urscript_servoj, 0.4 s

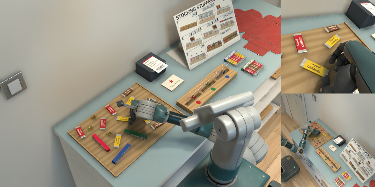R joints 28 33 -33 107 8 -90 89, 590 -191 29, 26 22 -94, 64 -77 0, 17, tips 17 25 106, 17 69 107, 6 43 74, -10 40 66, -22 39 60. Torso joints 718. Base. Camera -89 419 1149, 48 -49 -73, -72 -69 -2
servoj([0.4952, 0.5750, -0.5692, 1.8619, 0.1387, -1.5692, 1.5541])
rq_move(211)
set_thumb([0.017, 0.025, 0.106])
set_index([0.017, 0.069, 0.107])
set_middle([0.006, 0.043, 0.074])
set_ring([-0.010, 0.040, 0.066])
set_little([-0.022, 0.039, 0.060])
set_torso([0.718])
set_base([0.000, 0.000, 0.0000])

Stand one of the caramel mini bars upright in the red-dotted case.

servoj([0.4892, 0.5626, -0.5846, 1.8405, 0.1021, -1.5633, 1.5921])
rq_move(210)
set_thumb([0.017, 0.024, 0.106])
set_little([-0.021, 0.039, 0.059])
set_base([0.000, 0.000, 0.0001])
